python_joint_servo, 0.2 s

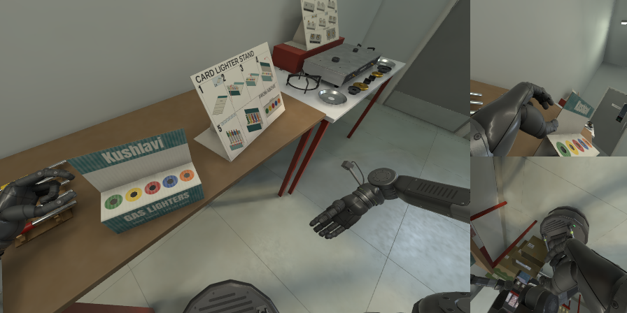R joints 36 86 -66 96 143 -73 53, 276 -315 -21, -29 95 8, 4 10 -99, 29, tips 15 25 125, 21 69 126, 4 69 125, -13 69 121, -27 72 109. L joints -8 34 26 113 126 -46 -7, 422 294 141, 28 -96 -8, -88 -22 -41, 29, tips 15 -25 124, 24 -69 125, 6 -69 125, -10 -40 66, -22 -39 59. Torso joints 208. Base. Camera 136 -19 491, 64 -16 -75, -21 -98 3
right.servo_j([0.627, 1.494, -1.143, 1.681, 2.488, -1.273, 0.933])
right.gripper.move(0.029)
right.move_thumb(0.015, 0.025, 0.125)
right.move_index(0.021, 0.069, 0.126)
right.move_middle(0.004, 0.069, 0.125)
right.move_ring(-0.013, 0.069, 0.121)
right.move_little(-0.027, 0.072, 0.109)
left.servo_j([-0.137, 0.585, 0.458, 1.979, 2.194, -0.807, -0.115])
left.gripper.move(0.029)
left.move_thumb(0.015, -0.025, 0.124)
left.move_index(0.024, -0.069, 0.125)
left.move_middle(0.006, -0.069, 0.125)
left.move_ring(-0.010, -0.040, 0.066)
left.move_little(-0.022, -0.039, 0.059)
torso.move(0.208)
base.move(0.000, 0.000, 0.000)

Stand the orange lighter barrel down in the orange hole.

right.servo_j([0.626, 1.495, -1.144, 1.683, 2.489, -1.272, 0.933])
right.gripper.move(0.030)
right.move_thumb(0.015, 0.024, 0.125)
right.move_index(0.021, 0.070, 0.126)
right.move_middle(0.004, 0.069, 0.126)
left.servo_j([-0.137, 0.584, 0.459, 1.979, 2.195, -0.807, -0.115])
left.move_thumb(0.016, -0.024, 0.124)
left.move_ring(-0.010, -0.040, 0.065)
left.move_little(-0.021, -0.040, 0.058)
base.move(-0.001, 0.001, 0.004)
